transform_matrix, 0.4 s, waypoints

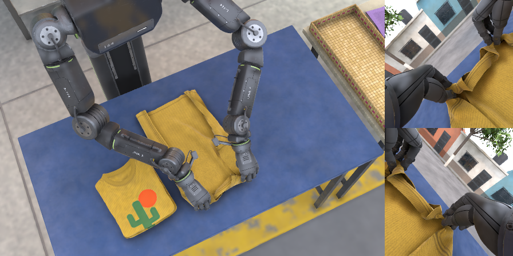R 637 -21 817, 24 5 -97, 95 20 25, 0, tips 13 33 106, 18 46 106, 2 46 107, -9 35 99, -23 40 92. L 630 138 818, 21 -5 -98, -96 21 -21, 0, tips 12 -33 105, 19 -43 106, 4 -42 106, -11 -38 102, -23 -40 92. Base. Camera 1015 -224 2268, -40 19 -90, 50 86 -4
right matrix: -0.207 0.949 0.239 0.637 0.978 0.201 0.052 -0.021 0.002 0.245 -0.970 0.817; gripper: 0.000; thumb: 0.013 0.033 0.106; index: 0.018 0.046 0.106; middle: 0.002 0.046 0.107; ring: -0.009 0.035 0.099; little: -0.023 0.040 0.092
left matrix: -0.212 -0.955 0.207 0.630 -0.977 0.206 -0.050 0.138 0.005 -0.213 -0.977 0.818; gripper: 0.000; thumb: 0.012 -0.033 0.105; index: 0.019 -0.043 0.106; middle: 0.004 -0.042 0.106; ring: -0.011 -0.038 0.102; little: -0.023 -0.040 0.092
base: 0.000 0.000 0.000

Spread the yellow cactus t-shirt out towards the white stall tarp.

right matrix: -0.207 0.950 0.235 0.640 0.978 0.200 0.053 -0.021 0.003 0.241 -0.970 0.808; thumb: 0.020 0.082 0.074; index: 0.015 0.018 0.091; middle: 0.004 0.029 0.098
left matrix: -0.204 -0.958 0.201 0.633 -0.979 0.199 -0.043 0.138 0.002 -0.206 -0.979 0.810; thumb: 0.020 -0.076 0.075; index: 0.014 -0.015 0.090; middle: 0.004 -0.029 0.097; ring: -0.011 -0.039 0.102
